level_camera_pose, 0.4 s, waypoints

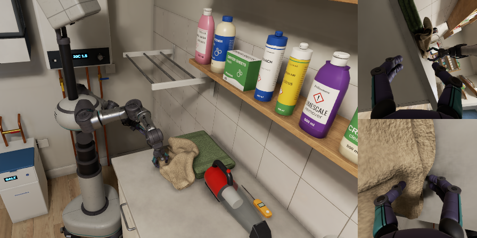R -36 822 943, 19 98 9, -88 21 -42, 35, tips 0 -24 96, 8 22 96, -8 23 97. L -146 820 1207, 74 8 -67, -28 -87 -41, 45, tips 0 29 96, 8 -28 97, -8 -28 97. Camera 843, 3 51 86, 100 -6 0
R491705486519598509412521458035t500500500i500500500m500500500 L464705552574508433472413459045t500500500i500500500m500500500

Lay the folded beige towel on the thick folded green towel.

R492707486519598509412521458025t500505500i500495500m500495500 L464705552574508433471414459046
